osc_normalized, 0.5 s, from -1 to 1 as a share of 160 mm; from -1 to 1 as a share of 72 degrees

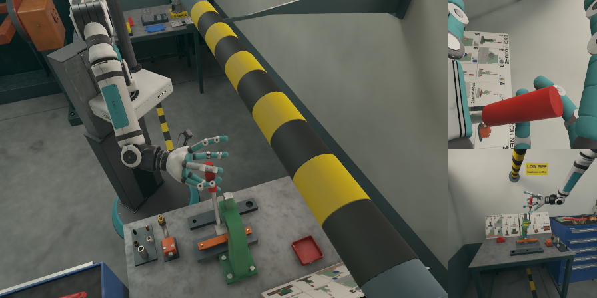R 705 -201 439, 93 35 -9, 36 -89 29, 77, tips 0 -94 145, 92 -29 144, 15 16 145, -14 20 146, -91 -30 144. Base. Camera 997 -601 1065, -38 56 -73, 84 53 -3

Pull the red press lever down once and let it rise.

[-0.281, 0.224, -0.235, -0.260, -0.014, 0.034, 0.01, 0.000, 0.000, 0.000, 0.000, 0.000, 0.000, 0.001, 0.030, 0.009, -0.017, 0.006, 0.013, 0.000, 0.000, 0.000, 0.000, 0.000, 0.000]
